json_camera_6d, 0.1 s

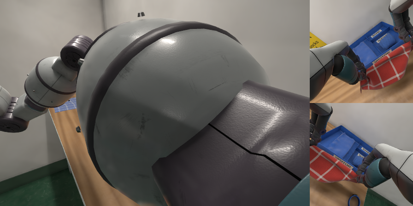R 1 105 465, -1 93 36, 77 -22 61, 0, tips 21 49 153, 32 64 154, 6 61 154. L -109 49 606, -1 94 35, -87 17 -47, 0, tips 21 -48 154, 30 -65 155, 5 -59 154. Base. Camera 477, 1 -93 -36
{"right": {"position": [0.001, 0.105, 0.465], "rotation": [-0.644, -0.282, 0.711, 0.765, -0.220, 0.605], "gripper": 0.000, "thumb": [0.021, 0.049, 0.153], "index": [0.032, 0.064, 0.154], "middle": [0.006, 0.061, 0.154]}, "left": {"position": [-0.109, 0.049, 0.606], "rotation": [0.501, 0.310, -0.808, -0.866, 0.169, -0.472], "gripper": 0.000, "thumb": [0.021, -0.048, 0.154], "index": [0.030, -0.065, 0.155], "middle": [0.005, -0.059, 0.154]}, "base": [0.000, 0.000, 0.000]}

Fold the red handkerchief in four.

{"right": {"position": [0.016, 0.095, 0.471], "rotation": [-0.644, -0.282, 0.711, 0.765, -0.222, 0.605], "gripper": 0.000, "thumb": [0.025, 0.079, 0.140], "index": [0.029, 0.047, 0.146], "middle": [0.007, 0.052, 0.149]}, "left": {"position": [-0.094, 0.037, 0.612], "rotation": [0.501, 0.310, -0.808, -0.866, 0.170, -0.471], "gripper": 0.000, "thumb": [0.026, -0.081, 0.139], "index": [0.028, -0.041, 0.145], "middle": [0.007, -0.050, 0.149]}, "base": [0.000, 0.000, 0.000]}
